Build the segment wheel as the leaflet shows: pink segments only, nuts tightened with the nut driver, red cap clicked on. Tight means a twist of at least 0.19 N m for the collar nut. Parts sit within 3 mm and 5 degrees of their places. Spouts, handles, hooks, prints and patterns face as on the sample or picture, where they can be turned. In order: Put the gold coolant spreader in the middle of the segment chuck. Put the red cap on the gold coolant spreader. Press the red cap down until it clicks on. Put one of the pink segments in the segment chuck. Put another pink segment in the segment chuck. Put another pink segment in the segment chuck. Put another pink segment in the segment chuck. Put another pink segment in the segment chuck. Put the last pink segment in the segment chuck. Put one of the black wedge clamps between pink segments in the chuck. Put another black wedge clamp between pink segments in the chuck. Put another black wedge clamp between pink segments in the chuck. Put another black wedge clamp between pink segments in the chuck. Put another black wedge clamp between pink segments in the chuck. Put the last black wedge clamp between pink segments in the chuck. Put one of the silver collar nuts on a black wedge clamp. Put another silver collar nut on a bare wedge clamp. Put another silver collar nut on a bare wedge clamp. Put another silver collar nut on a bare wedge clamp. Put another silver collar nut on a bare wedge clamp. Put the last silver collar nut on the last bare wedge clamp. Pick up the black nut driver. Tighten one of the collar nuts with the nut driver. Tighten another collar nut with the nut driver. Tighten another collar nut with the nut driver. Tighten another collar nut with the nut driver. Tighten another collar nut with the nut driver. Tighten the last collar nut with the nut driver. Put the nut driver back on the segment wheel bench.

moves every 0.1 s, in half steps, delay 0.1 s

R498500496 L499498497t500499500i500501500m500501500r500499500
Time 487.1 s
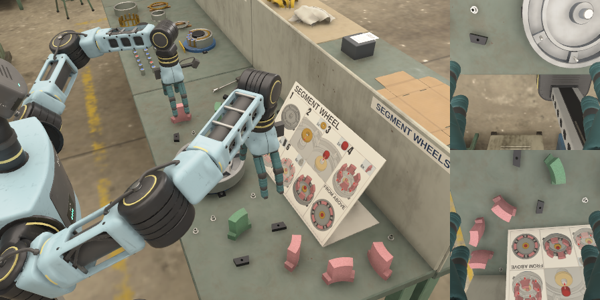C541 R507656409500600500467500594112t519434631i519566631m481566631r481434631e462615348 L446670509500600500533500406112t519566631i519434631m481434631r481566631e371627519

L505508492500502500500t500488500i500512500m500512500r500488500
L519522481500504500500
L535542468500510500500t500489500i500511500m500511500r500489500
L552562457500514500500t500489500i500511500m500511500r500489500
L564574449501518498500t500489500i500511500m500511500r500489500
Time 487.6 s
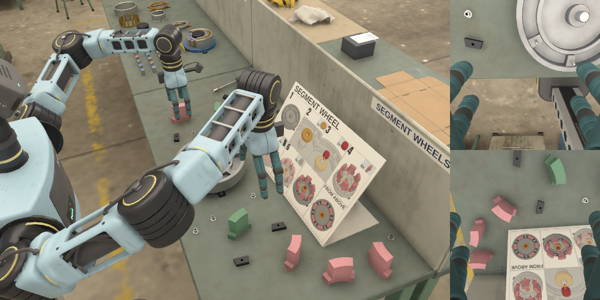C541 R507656409500600500467500594112t519434631i519566631m481566631r481434631e462615348 L449674507500600500530500405091t519553631i519446631m481446631r481554631e373627518

L570584443501522498500t500489500i500511500m500511500r500489500
L569582442501522498500t500491500i500511500m500511500r500489500
L564576446499520497500t500496500i500504500m500504500r500496500e574506474
L554564454499516497500t500496500i500504500m500504500r500496500e564506475
R497498498 L544552462499512497500e555510478
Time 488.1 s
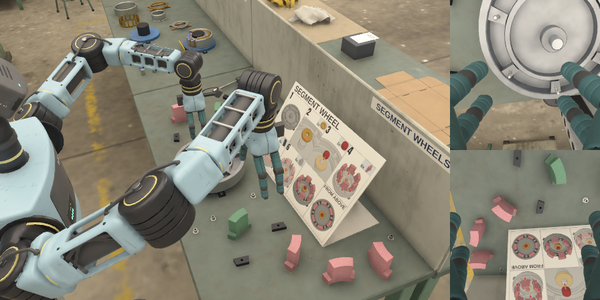C541 R507656409500600500467500594112t519434631i519566631m481566631r481434631e462615348 L462690497499600500518500402065t519540631i519459632m481459632r481541631e387628515

L530536472499508497500t500497500i500505500m500505500r500495500
Li500503500m500503500r500497500
Lt500496499i500505499m500505499r500495499
L502502497501502498500t500501500i500500499m500500499r500500499
Li500499500m500499500r500501500
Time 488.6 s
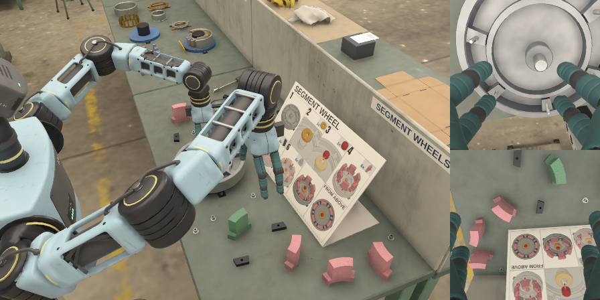C541 R507656409500600500467500594112t519434631i519566631m481566631r481434631e462614348 L468696493500600500513500401056t519536631i519463631m481463631r481537631e394629512

hold
L498498499500500500500t500501500
hold
B500501500
B503505498
B507514494
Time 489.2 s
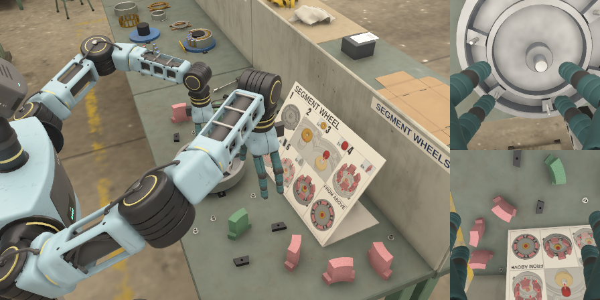C541 R507656409500600500467500594112t519434631i519566631m481566631r481434631e462614348 L468696493500600500513500401060t519538631i519462631m481462631r481538631e394629512

B513524490
B517533487
B522540484
L498502503 B525547481
B529552479
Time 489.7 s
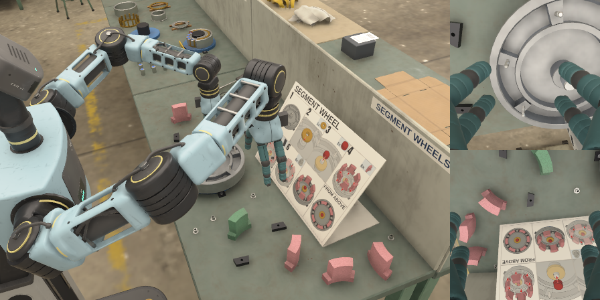C541 R510656421500600500471500596112t519434631i519566631m481566631r481434631e463615360 L475696506500600500508500400060t519538631i519462631m481462631r481538631e401629526

B531556478
B532558476
B532560475
B533560476
B532558477
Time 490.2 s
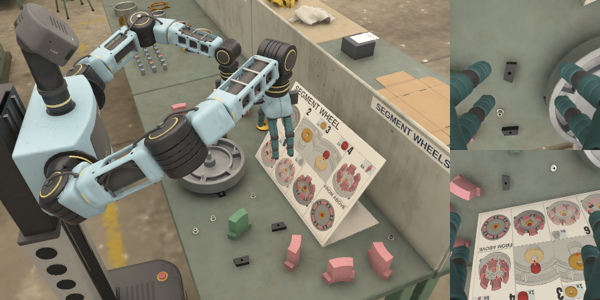C541 R519656443500600500480500598112t519434631i519566631m481566631r481434631e466615385 L491696530500600500499500400060t519538631i519462631m481462631r481538631e419629556

B530554478
B526549480
B523543482
B519536485
R496498494 B515528489
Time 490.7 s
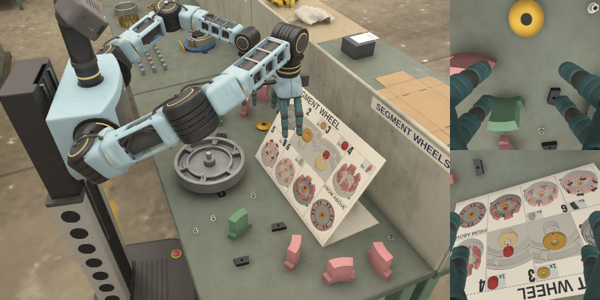C541 R528656461500600499487501599112t519434631i519566631m481566631r481434631e471614408 L507696551500600500492500400060t519538631i519462631m481462631r481538631e437629583

B510520493
B506510496
hold
hold
hold
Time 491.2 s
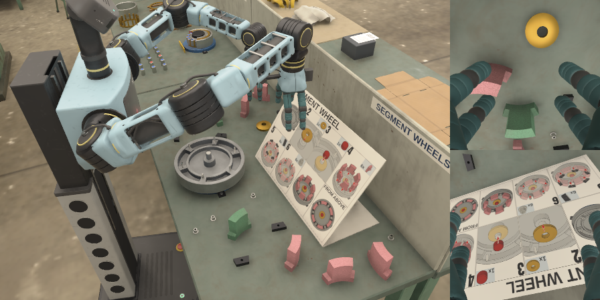C541 R530656466500600500489500599112t519434631i519566631m481566631r481434631e473614415 L511696556500600500490500401060t519538631i519462631m481462631r481538631e444629591

hold
hold
hold
hold
hold
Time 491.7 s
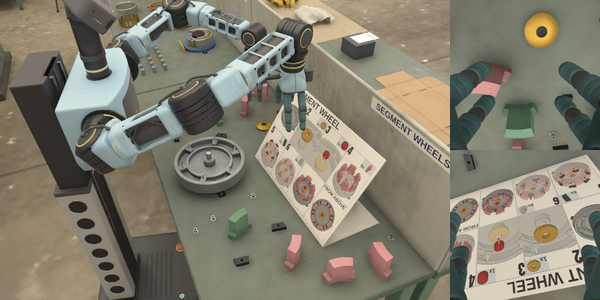C541 R530656466500600500489500599112t519434631i519566631m481566631r481434631e473615416 L511696556500600500490500401060t519538631i519462631m481462631r481538631e444629591

L505520487500502500500
L514546478500506500500
L523572466500508500500
L528584457500510500500
L526582458500510500500
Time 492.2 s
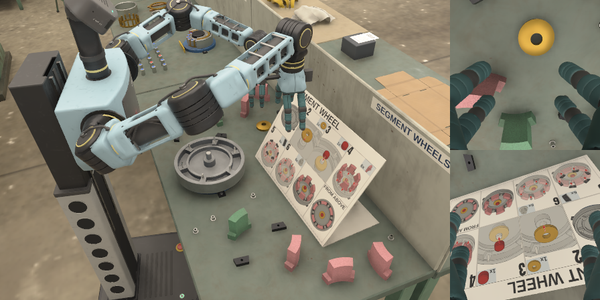C541 R530656466500600500489500599112t519434631i519566631m481566631r481434631e473615416 L514703552500600500487500401060t519538631i519462631m481462631r481538631e447631589

L522570463501508498500
L513546475
hold
hold
hold
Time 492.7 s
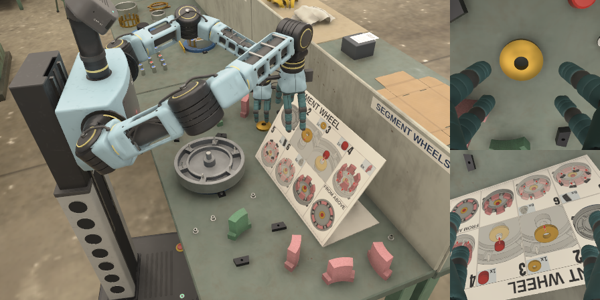C541 R530656465500600500489500599112t519434631i519566631m481566631r481434631e473614416 L517714547500600500483500401060t519538631i519462631m481462631r481538631e453637583

hold
hold
hold
L496498499
L496496499
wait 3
L499512502e507502492
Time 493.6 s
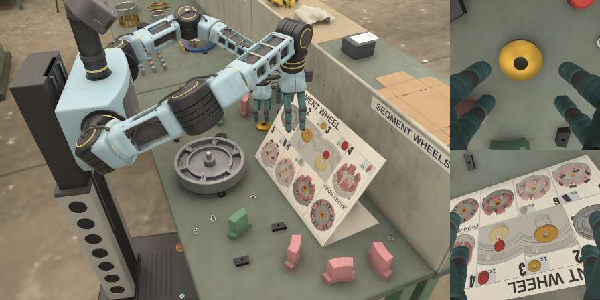C541 R530656465500600500489500599112t519434631i519566631m481566631r481434631e473614416 L517714547500600500483500401060t519538631i519462631m481462631r481538631e453637583

L501528504500502500500
L502544505
L502552505
L502552505
L501550503
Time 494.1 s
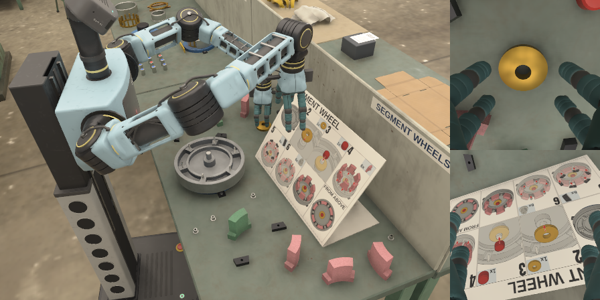C541 R530656465500600500489500599112t519434631i519566631m481566631r481434631e473615416 L518721547500600500482500402060t519538631i519462631m481462631r481538631e454639582

L499540502
L498530499
L496518499
L498508499
hold
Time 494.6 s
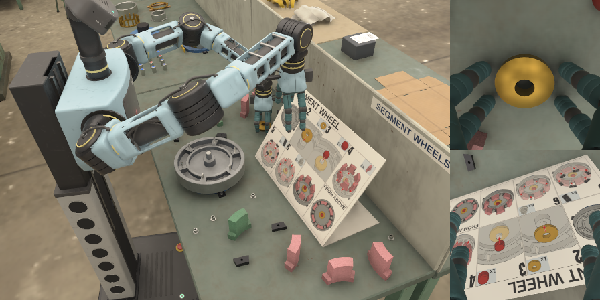C541 R530656465500600500489500599112t519434631i519566631m481566631r481434631e473615416 L518728548500600500482500402060t519538631i519462631m481462631r481538631e455643581

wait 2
L498500499t500488500i500512500m500512500r500488500
L500500500
Lt500488500i500512500m500512500r500488500
Lt500497499i500504499m500504499r500496499
Lt500492498i500513497m500512497r500488497
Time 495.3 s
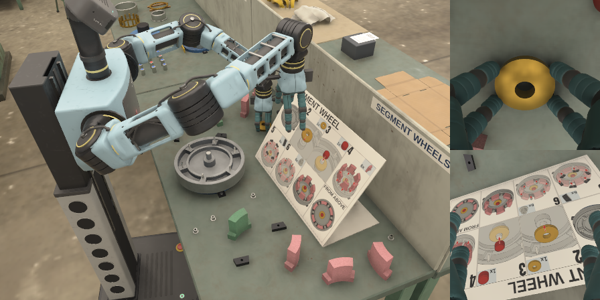C541 R530656465500600500489500599112t519434631i519566631m481566631r481434631e473615416 L519728548500600500482500402043t519529632i519470632m481470632r481530632e456644581

Lt500486495i500522493m500522493r500479493
L498500499t500484495i500524492m500524492r500476492
hold
Lt500486496r500478493
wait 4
L497496497
L497476497498502499500
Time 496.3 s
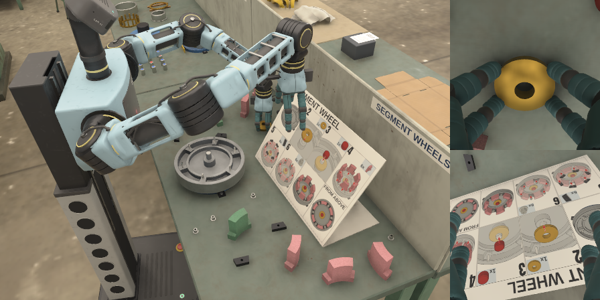C541 R530656466500600500489500599112t519434631i519566631m481566631r481434631e473615416 L519728548500600500482500402039t519527630i519471631m481472631r481528631e456644581

L493452491498506499500
L479422475500516500500e491460507
L462404457500528500500e486448510
L440400430500540500500e487446506
L424406409499548502500e489450502
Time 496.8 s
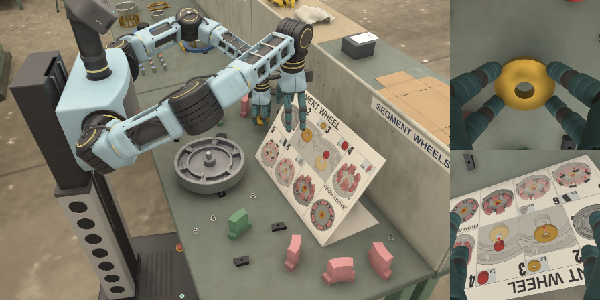C541 R530656466500600500489500599112t519434631i519566631m481566631r481434631e473615416 L516717544501600500473500404039t519527630i519471631m481472631r481528631e454639583

L411418394499556502500e493456495
L403430386501560503500e501460485
L398440381502564501500e508466477
L395450377500564500500e514468467
L394458375499564502500
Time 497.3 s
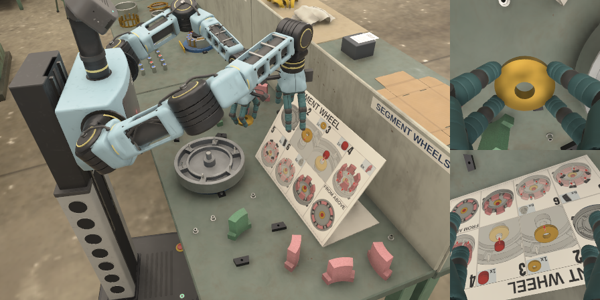C541 R530656465500600500489500599112t519434631i519566631m481566631r481434631e473614416 L499703523501600500439500421039t519527630i519471631m481472631r481528631e452630582

L392466374499564502500
L393476377499560502500
L400486383499554502500
L410498395499546502500
L422508410499538502500e531498432
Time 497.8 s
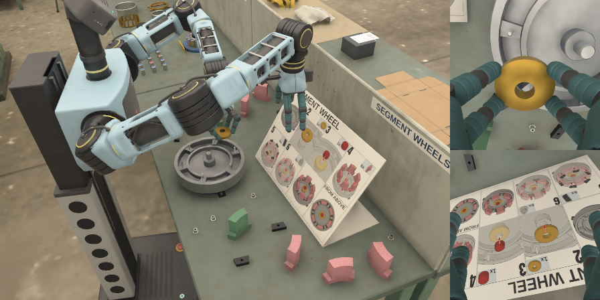C541 R530656465500600500489500599112t519434631i519566631m481566631r481434631e473615416 L479698500500600500413500451039t519527630i519472631m481472631r481528631e457625572

L440520432499528502500e525502443
L456528452497520501500e519506454
L472524471e512508472
L484514486498506499500
hold
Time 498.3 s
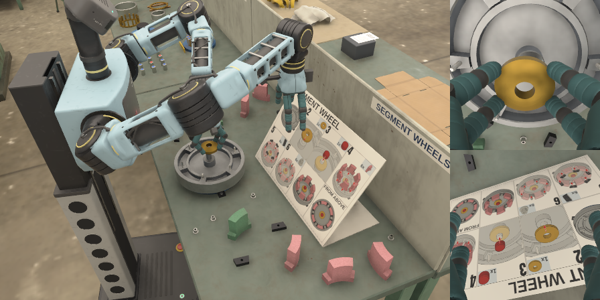C541 R530656465500600500489500599112t519434631i519566631m481566631r481434631e473615416 L470702488500600500406500465039t519527630i519472631m481472631r481528631e462625562

hold
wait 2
L498500499t499487497i501523492m501522493r501478493
L496504499i501523492m501522493r501478493
L496508499i501523492m501522493r501478493
L494512498i501523493m501522493r501478494
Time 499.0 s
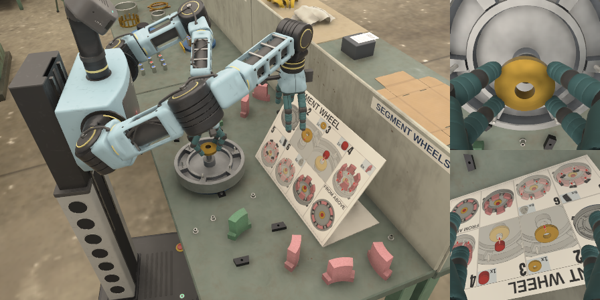C541 R530656465500600500489500599112t519434631i519566631m481566631r481434631e473615416 L469702488500600500406500466039t519527630i519472631m481472631r481528631e462625561

L496514499i501523493m501522493r501478494
L496514499i501523493m501522493r501478494
L496512501i501523493m501522493r501478493
L497512501i501523493m501522493r501478493
L497514501i501523493m501522493r501478493
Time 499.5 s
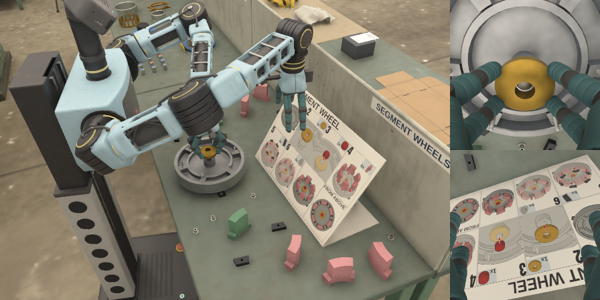C541 R530656465500600500489500599112t519434631i519566631m481566631r481434631e473615416 L469705488500600500406500466039t519527630i519472631m481472631r481528631e463627560

L497514501i501523493m501522493r501478493
L498514499i501523493m501522493r501478493
L498514499i501523493m501522493r501478493
L498512499i502523493m502522493r502478493
L497512501i502523493m502522493r502478493
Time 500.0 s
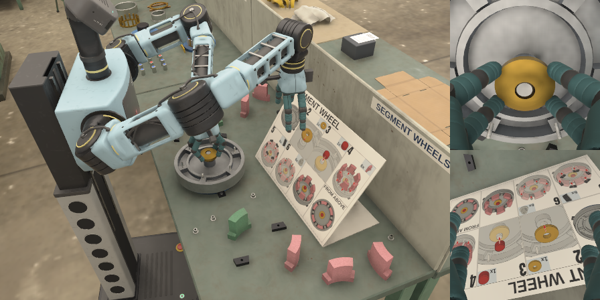C541 R530656465500600500489500599112t519434631i519566631m481566631r481434631e473615416 L469708488500600500406500466039t519527630i519472631m481472631r481528631e464628560

L497512501i502523493m502522493r502478493
L497514501i502523493m502522493r502478493
L497512501i502523493m502522493r502478493
Li502523493m502522493r502478493
L497498501i502523493m502522493r502478493
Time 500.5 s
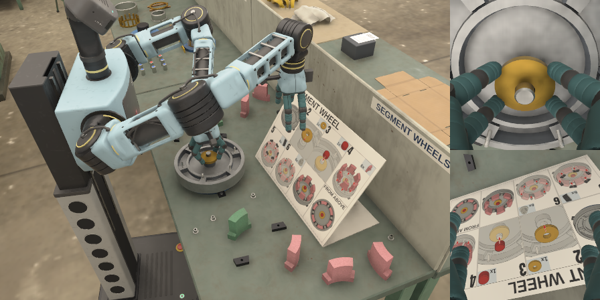C541 R530656465500600500489500599112t519434631i519566631m481566631r481434631e473615416 L469711488500600500406500466039t519527630i519472631m481472631r481528631e464629559

Li502523493m502522493r502478493
Li502523493m502522493r502478493
Li502523493m502522493r502478493
Li502523493m502522493r502478493
Li502523493m502522493r502478493
L498500499t499490498i501518495m501517495r501483495
Lt500497499i500506499m500506499r500494499
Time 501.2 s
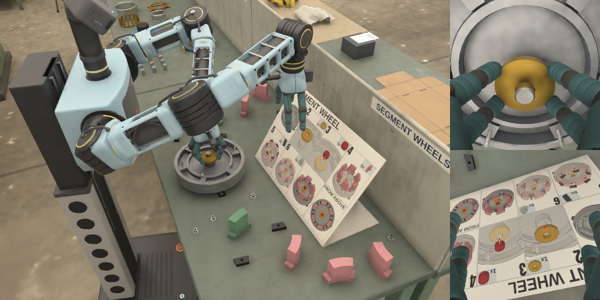C541 R530656465500600500489500599112t519434631i519566631m481566631r481434631e473615416 L469711488500600500406500466040t519528630i519471631m481472631r481529631e464629559

Lt500501500i500499500m500499500r500501500
Lt500503500i500497500m500497500r500503500
Lt500505500i500495500m500495500r500505500
L497496501t500509500i500492500m500492500r500508500
L497490501
L504470508t500504500i500496500r500504500
L515448518m500498500
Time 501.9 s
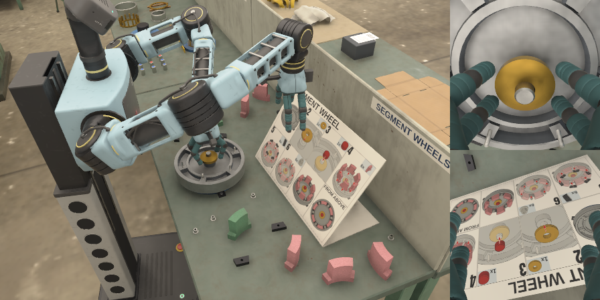C541 R530656465500600500489500599112t519434631i519566631m481566631r481434631e473615416 L469711488500600500406500466056t519536631i519464631m481464631r481536631e464629559

L539430540
L564424564498500499500
L589442589487500495500
L606468606474500491500e440518621
L618498615459500485500
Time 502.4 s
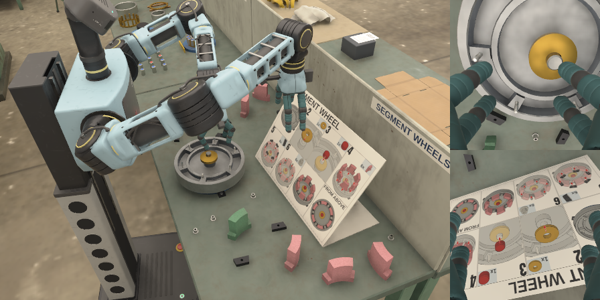C541 R530656465500600500489500599112t519434631i519566631m481566631r481434631e473615416 L477699496500600498406500466058t519537630i519463631m481463631r481537631e459626569

L626522616448500479500
L633536608440500476500
L641544599437500473500
L645546586439498474500e466582541
L646544574443498475500
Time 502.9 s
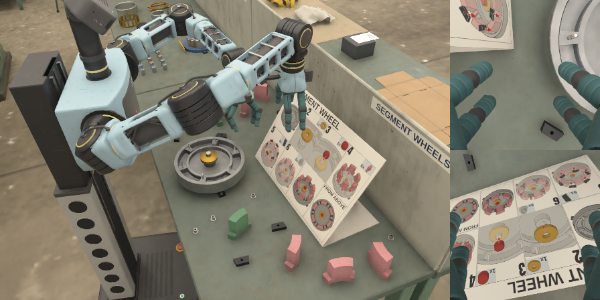C541 R530656466500600500489500599112t519434631i519566631m481566631r481434631e473615416 L503702515511593464406498467058t519537630i519463631m481463631r481537631e446639591

L637540556451496478500
L624536540460496481500
L601530526471498485500
L577522515481498489500
L547514506
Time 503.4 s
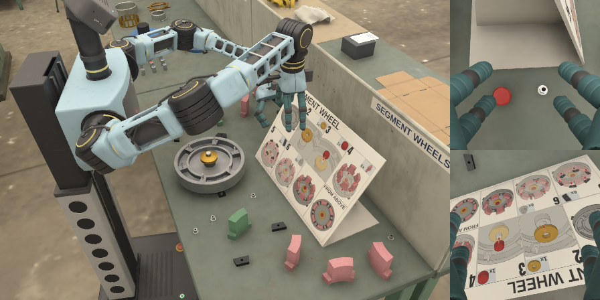C541 R530656466500600500489500599112t519434631i519566631m481566631r481434631e473615416 L529709526522574437406499467058t519537631i519463631m481463631r481537631e447653590

L523506500
hold
L501500496
hold
hold
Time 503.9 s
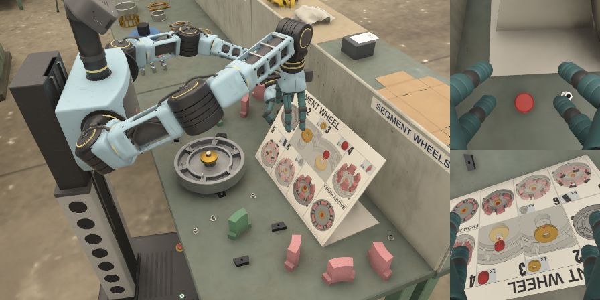C541 R530656466500600500489500599112t519434631i519566631m481566631r481434631e473614416 L535711527524571434406500466058t519537630i519463631m481463631r481537631e450657587

hold
hold
hold
L499498497
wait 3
L497512497t499489500i500511500m500511500r500489500
L499526496t499497500i500505500m500505500r500495500
L500540494499500502500t500496500
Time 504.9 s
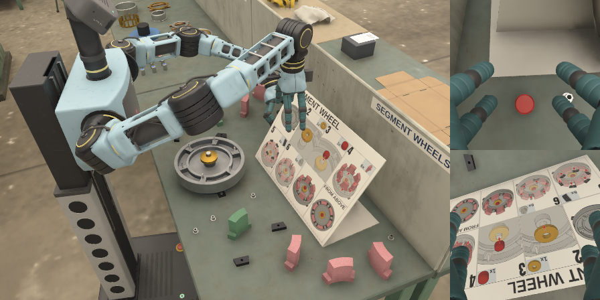C541 R530656466500600500489500599112t519434631i519566631m481566631r481434631e473615416 L535712527524571434406500466049t519532631i519467631m481467631r481533631e450657587

L500546494t500496500i500505500m500505500r500495500
L499550496
L499546497i500505500
L498538499i500504499m500504499r500496499e507516486
L498528499t500497500i500505499m500505499r500495499e507510488
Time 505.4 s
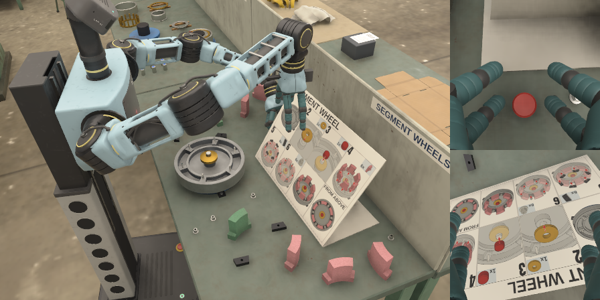C541 R530656466500600500489500599112t519434631i519566631m481566631r481434631e473615416 L536721526523571433406499466038t519528631i519473631m481472631r481527631e451661584

Lt500499500i500503500m500503500r500497500
Lt500497500i500504500m500504500r500496500
L496504499t500500501i500498501m500498501r500502501
hold
Lt500501500
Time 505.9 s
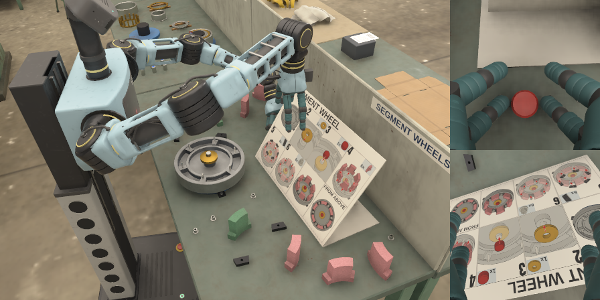C541 R530656465500600500489500599112t519434631i519566631m481566631r481434631e473614416 L536724526524571433406499466033t519525631i519476631m481476631r481524631e452663583

L498498499m500499500
Lt500493500i500506500m500506500r500494500
L498498499t500497499i500504499m500504499r500496499
L498500499t500491498i500515496m500514496r500486496
Lt500495500i500505500m500505500r500495500
Lt500497501i500503501m500499501r500501501
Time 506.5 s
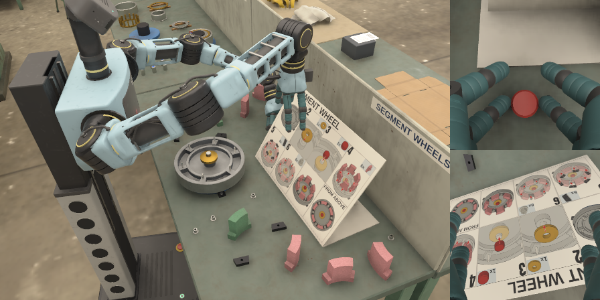C541 R530656465500600500489500599112t519434631i519566631m481566631r481434631e473614416 L536724526524571433406499466025t519521630i519480630m481479630r481521630e452663583

Lt500498501i500501502m500498501
L496496499t500498499i500504499m500506498r500494498
L486480497500502500500t500490496i500516493m500519493r500481493
L472460496500506500500t500483492i500526486m500529487r500471487
L444442495500516500500t500483492i500525486m500531485r500469485
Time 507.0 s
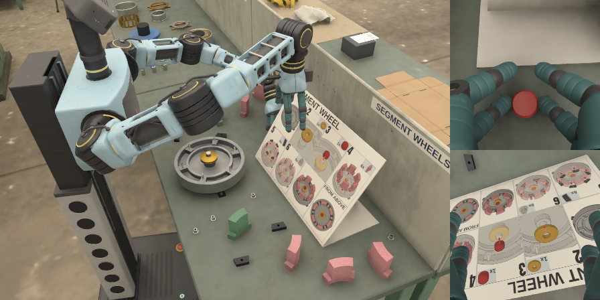C541 R530656465500600500489500599112t519434631i519566631m481566631r481434631e473614416 L535724526523571433406499466010t519514630i519488630m481480631r481520631e452662583

L419432490500528500500t500490495i500515491m500530485r500471485
L395426479498540499500t500496498i500506497m500522491r500479491e462466546
L378422467500550500500t500503501i500496501m500512496r500488496e467466539
L371424451500560500500t500509503i500488504m500503499r500497499e478468526
L371428434499566502500e495476509
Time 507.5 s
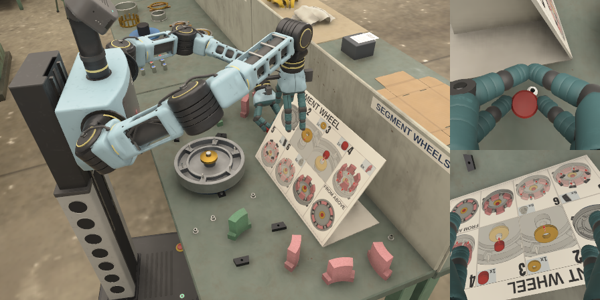C541 R530656466500600500489500599112t519434631i519566631m481566631r481434631e473615416 L520712524512571430401500484000t519509627i519496626m481481631r481519630e445656592

L374438419499570502500t500503501i500496502m500508498r500492498e511482493
L378446407499570502500t500492497i500511495m500520492r500480492e524486481
L382456398499570502500t500483492i500523487m500531485r500470485e537492467
L382462392499568502500i500521488r500470485e545490459
L385472393499562502500t500491495i500514492
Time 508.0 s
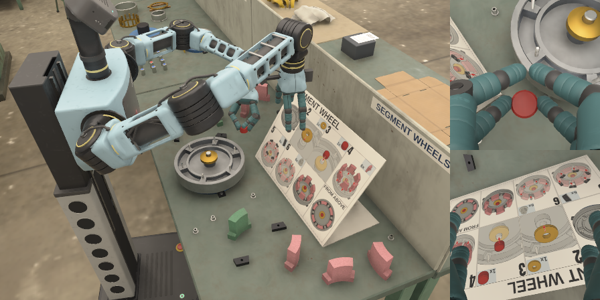C541 R530656466500600500489500599112t519434631i519566631m481566631r481434631e473615416 L496700509481571432404500527000t519509627i519496625m481481631r481519630e446652592

L390480399499556502500t500497499i500505498m500522491r500478491
L398490412499546502500t500504502i500496502m500513496r500488496
L409498427500538500500t500510504i500487505m500503499r500497499
L423506447498526499500
L438512465t500503501i500496502m500509498r500492498
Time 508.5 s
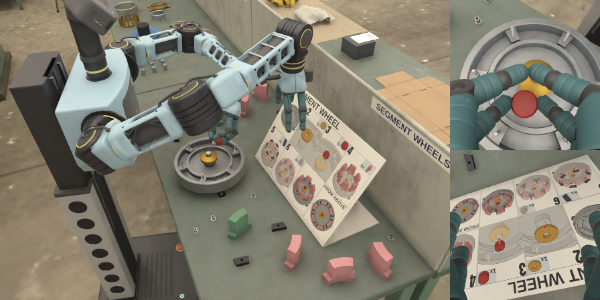C541 R530656465500600500489500599112t519434631i519566631m481566631r481434631e473615416 L475697490458571443419499559002t519512628i519494626m481480631r481519631e454652583

L458512481t500491496i500512494m500521492r500480492
Lt500482491i500525486m500531484r500469484
Lt500485493i500522488r500470485
Lt500491496i500513492r500470485
Lt500497499i500504498m500522491r500478491
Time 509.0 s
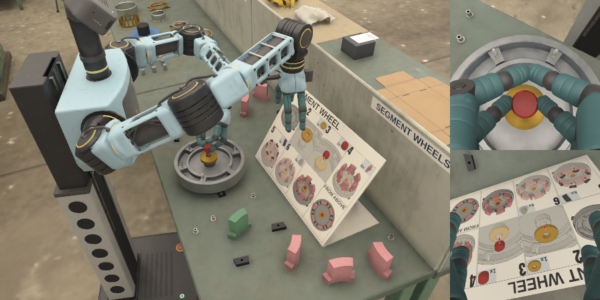C541 R530656465500600500489500599112t519434631i519566631m481566631r481434631e473615416 L467698486455571446423500564000t519508626i519498624m481481630r481519630e455653582

Lt500504502i500495502m500512496r500487496
Lt500510503i500486505m500503499r500497499
Lt500509503i500488505
Lt500503501i500496502m500509497r500491497
L497500501t500490497i500513495m500521492r500479492
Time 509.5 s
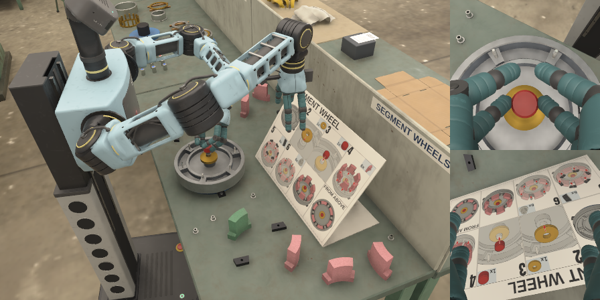C541 R530656465500600500489500599112t519434631i519566631m481566631r481434631e473615416 L467698486454570446423500564014t519517630i519487629m481480631r481520631e455653582

Lt500482492i500525486m500531485r500469485
Li500522488
Lt500491496i500513492m500530485
Lt500498499i500504498m500522491r500478491
Lt500504502i500495502m500513496r500488496
Lt500510503i500487505m500503499r500497499
Lt500509503
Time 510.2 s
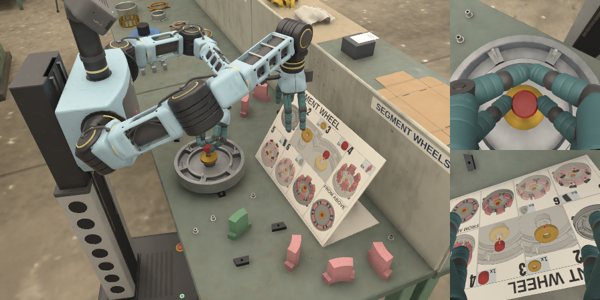C541 R530656465500600500489500599112t519434631i519566631m481566631r481434631e473615416 L467699486454570446423500564000t519509627i519496625m481481631r481519631e454653582

Lt500502501i500497501m500510497r500490497
Lt500490496i500513494m500522491r500478491
Lt500482492i500524487m500531485r500469485
Lm500531484
Lt500494497i500510494m500527487r500474487
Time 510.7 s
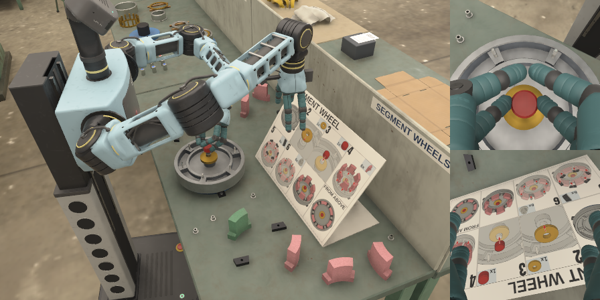C541 R530656465500600500489500599112t519434631i519566631m481566631r481434631e473615416 L467699486454570446423500564000t519508627i519497625m481481631r481518630e454653582

Lt500501500i500501500m500518493r500483493
Lt500507503i500491504m500508498r500493498
Lt500509504i500487505m500503499r500497499
L498504499m500504499
L498508499503500499500t500496498i500505498m500516494r500484494
L498510499t500485493i500520489m500528487r500473487
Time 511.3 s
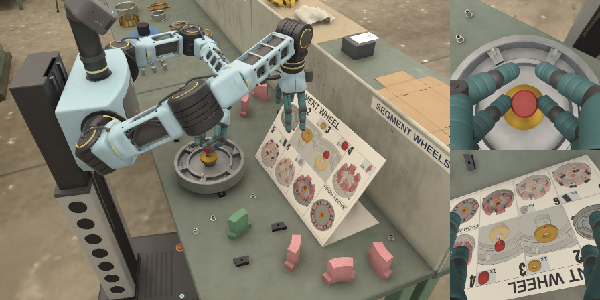C541 R530656465500600500489500599112t519434631i519566631m481566631r481434631e473615416 L467699486454570446423500564014t519517630i519486629m481480631r481520631e454654582

L498512499t500483492i500524487m500531485r500469485
L498512499501500498500t500489495i500517491m500530485r500470485
L498512499t500495498i500508496m500526488r500475489
L498512499t500501501i500499501m500517494r500484494
L498512499t500508503i500490504m500507498r500494498
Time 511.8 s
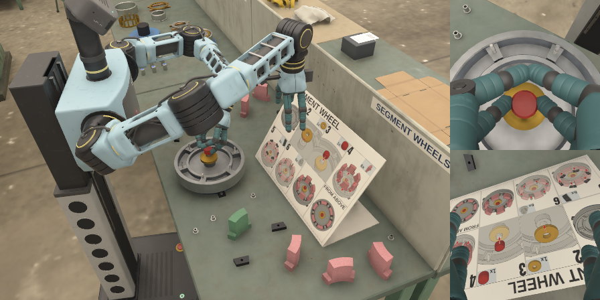C541 R530656465500600500489500599112t519434631i519566631m481566631r481434631e473615416 L467701486455571446423500564000t519508627i519497625m481481631r481518630e455654582

L498514499t500509503i500487504m500503499r500497499e501500498
L498514499i500490504
L498514499t500495498i500506497m500516494r500484494
L498514499t500485494i500521490m500528487r500473488
L498512499t500483493i500524487m500531485r500470485
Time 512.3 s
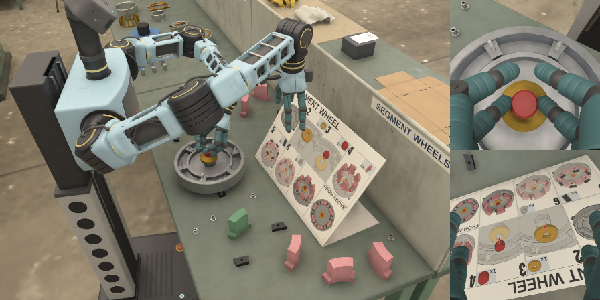C541 R530656465500600500489500599112t519434631i519566631m481566631r481434631e473614416 L467704486455571446423500564007t519513628i519490628m481480631r481519630e455655582

L498514499t500489495i500516491m500530485
Lt500495497i500508495m500526488r500475488
Lt500501500i500499500m500516494r500484494
L499510502t500508503i500490504m500506499r500494499
Lt500509504i500487505m500503500r500497500
